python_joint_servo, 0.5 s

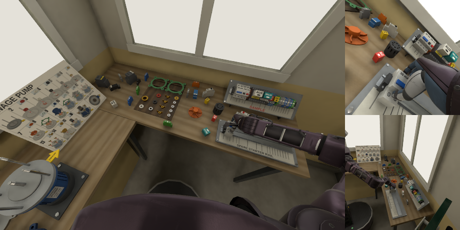R joints 63 64 -101 105 23 -50 90, 475 -290 72, 1 2 -100, 97 -26 1, 27, tips 12 11 105, 12 63 105, 5 38 53, -9 36 47, -18 35 43. Torso joints 714. Base. Camera 118 5 663, 56 5 -83, 8 -100 0
arm.servo_j([1.103, 1.114, -1.761, 1.827, 0.399, -0.869, 1.567])
arm.gripper.move(0.027)
arm.move_thumb(0.012, 0.011, 0.105)
arm.move_index(0.012, 0.063, 0.105)
arm.move_middle(0.005, 0.038, 0.053)
arm.move_ring(-0.009, 0.036, 0.047)
arm.move_little(-0.018, 0.035, 0.043)
torso.move(0.714)
base.move(0.000, 0.000, 0.000)

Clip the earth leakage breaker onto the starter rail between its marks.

arm.servo_j([1.083, 1.102, -1.765, 1.801, 0.389, -0.853, 1.574])
arm.gripper.move(0.012)
arm.move_thumb(0.014, 0.028, 0.102)
arm.move_index(0.015, 0.048, 0.102)
arm.move_middle(0.005, 0.037, 0.054)
arm.move_ring(-0.009, 0.036, 0.046)
arm.move_little(-0.018, 0.034, 0.044)
torso.move(0.712)
